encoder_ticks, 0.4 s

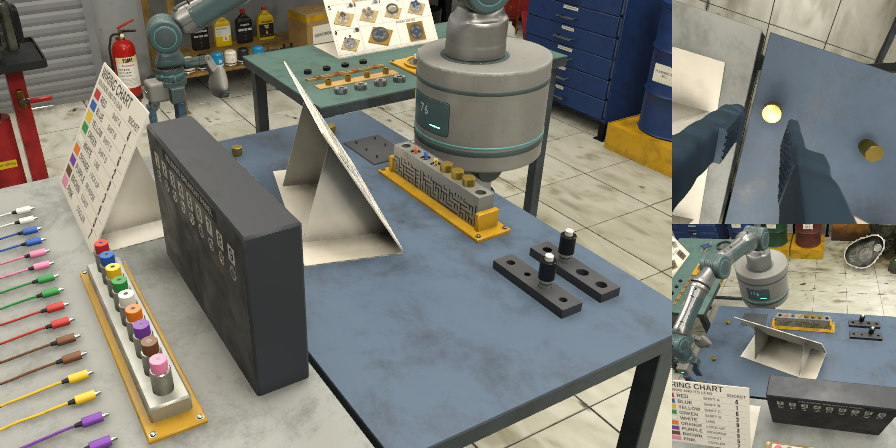R joints 12 74 41 0 65 -103, 774 -164 72, -1 0 -100, -100 0 1, 39. Torso joints 305. Base. Camera 1175 1394 726, -40 -77 -50, -88 47 -2
2190,2891,2510,2049,2792,882,39,305,0,0,2048

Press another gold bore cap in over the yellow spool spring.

2190,2908,2510,2049,2775,882,39,305,0,0,2048
